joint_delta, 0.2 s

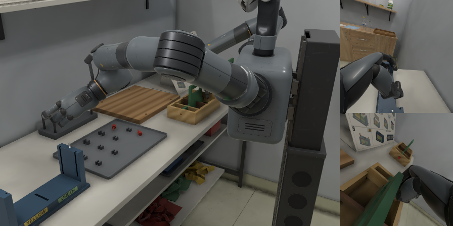R joints 71 123 -97 130 -120 83 -50, 303 -494 74, 2 -5 -100, -17 -98 5, 0, tips 17 37 123, 24 55 124, 6 53 124, -14 42 56. L joints 128 85 -124 115 -125 74 -17, 606 323 273, 76 -6 -64, -7 -100 1, 18, tips 17 -22 108, 26 -70 109, 6 -44 75, -13 -40 67. Torso joints 602. Base. Camera 14 1125 708, 26 -87 -41, -96 -29 1

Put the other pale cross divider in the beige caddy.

R498494498499498500506500t502525489i499487494m500486492r500500500 L500500500500500500500501t500500499i500500500m500500500r500500500 B500500500
